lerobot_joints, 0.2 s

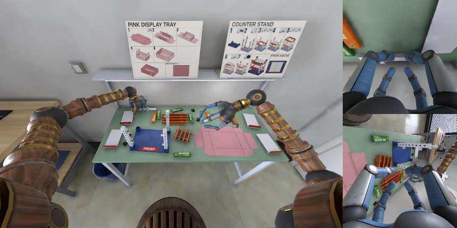R joints 74 57 -77 117 105 -82 -5, 569 -197 238, 0 78 -62, 71 44 55, 46, tips 0 -33 179, 33 0 179, 0 33 179, -33 0 179. L joints 43 79 -100 81 62 -60 2, 885 280 55, 42 1 -91, -65 71 -29, 46, tips 0 33 179, 33 0 179, 0 -33 179, -33 0 179. Torso joints 319. Base. Head 0 46. Camera 118 0 765, 69 0 -72, 0 -100 0
{"right_j1.pos": 74.3, "right_j2.pos": 57.2, "right_j3.pos": -77.1, "right_j4.pos": 117.0, "right_j5.pos": 105.5, "right_j6.pos": -82.2, "right_j7.pos": -5.1, "right_grip.pos": 24, "right_thumb_x.pos": 0.0, "right_thumb_y.pos": -32.9, "right_thumb_z.pos": 178.8, "right_index_x.pos": 32.8, "right_index_y.pos": 0.4, "right_index_z.pos": 179.2, "right_middle_x.pos": -0.1, "right_middle_y.pos": 32.8, "right_middle_z.pos": 178.6, "right_ring_x.pos": -32.7, "right_ring_y.pos": -0.2, "right_ring_z.pos": 178.9, "left_j1.pos": 42.8, "left_j2.pos": 79.2, "left_j3.pos": -100.4, "left_j4.pos": 81.2, "left_j5.pos": 61.9, "left_j6.pos": -60.3, "left_j7.pos": 2.5, "left_grip.pos": 24, "left_thumb_x.pos": 0.0, "left_thumb_y.pos": 32.7, "left_thumb_z.pos": 178.7, "left_index_x.pos": 32.8, "left_index_y.pos": -0.3, "left_index_z.pos": 178.9, "left_middle_x.pos": 0.0, "left_middle_y.pos": -33.1, "left_middle_z.pos": 178.8, "left_ring_x.pos": -32.9, "left_ring_y.pos": 0.2, "left_ring_z.pos": 179.1, "t1.pos": 318.9, "forward.pos": 0.0, "left.pos": 0.0, "turn_left.pos": 0.0, "pan.pos": 0.0, "tilt.pos": 45.8}

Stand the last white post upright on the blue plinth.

{"right_j1.pos": 74.3, "right_j2.pos": 57.2, "right_j3.pos": -77.1, "right_j4.pos": 117.0, "right_j5.pos": 105.5, "right_j6.pos": -82.2, "right_j7.pos": -5.2, "right_grip.pos": 24, "right_thumb_x.pos": 0.0, "right_thumb_y.pos": -33.0, "right_thumb_z.pos": 178.9, "right_index_x.pos": 33.5, "right_index_y.pos": 0.5, "right_index_z.pos": 179.3, "right_middle_x.pos": 0.3, "right_middle_y.pos": 33.7, "right_middle_z.pos": 179.1, "right_ring_x.pos": -32.8, "right_ring_y.pos": 0.1, "right_ring_z.pos": 178.3, "left_j1.pos": 40.6, "left_j2.pos": 78.9, "left_j3.pos": -100.6, "left_j4.pos": 76.5, "left_j5.pos": 66.5, "left_j6.pos": -60.9, "left_j7.pos": -1.3, "left_grip.pos": 24, "left_thumb_x.pos": 0.0, "left_thumb_y.pos": 32.3, "left_thumb_z.pos": 178.7, "left_index_x.pos": 33.5, "left_index_y.pos": -0.9, "left_index_z.pos": 179.0, "left_middle_x.pos": 0.0, "left_middle_y.pos": -33.2, "left_middle_z.pos": 178.7, "left_ring_x.pos": -32.8, "left_ring_y.pos": 0.1, "left_ring_z.pos": 179.1, "t1.pos": 319.0, "forward.pos": -0.1, "left.pos": 0.0, "turn_left.pos": 0.0, "pan.pos": 0.0, "tilt.pos": 45.8}
